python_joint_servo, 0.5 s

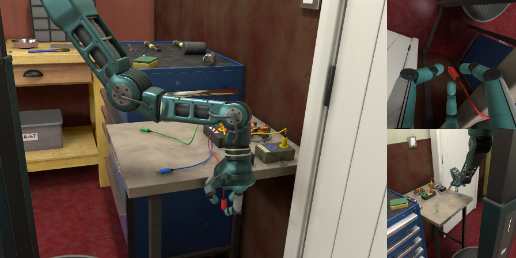R joints 21 30 60 -16 -81 -121, 509 -147 736, -8 36 -93, -18 91 37, 35, tips 0 -25 153, 23 13 152, -23 13 152. Torso joints 650. Base. Camera 338 -949 1246, 9 93 -36, 100 -9 3
arm.servo_j([0.366, 0.529, 1.055, -0.273, -1.419, -2.118])
arm.gripper.move(0.035)
arm.move_thumb(0.000, -0.025, 0.153)
arm.move_index(0.023, 0.013, 0.152)
arm.move_middle(-0.023, 0.013, 0.152)
torso.move(0.650)
base.move(0.000, 0.000, 0.000)

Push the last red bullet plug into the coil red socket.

arm.servo_j([0.357, 0.517, 1.063, -0.274, -1.417, -2.109])
arm.gripper.move(0.019)
arm.move_thumb(0.000, -0.016, 0.153)
arm.move_index(0.015, 0.008, 0.153)
arm.move_middle(-0.016, 0.010, 0.152)
